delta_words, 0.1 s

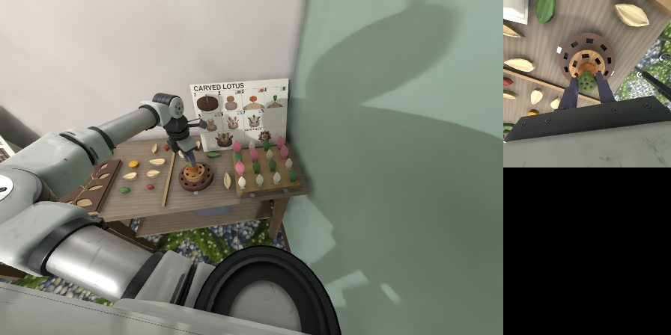R -238 472 445, -1 100 0, 72 0 -70, 32. Base. Camera 1387, 0 76 65, 100 0 0

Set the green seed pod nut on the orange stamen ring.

R down 6 close 8 B500500500
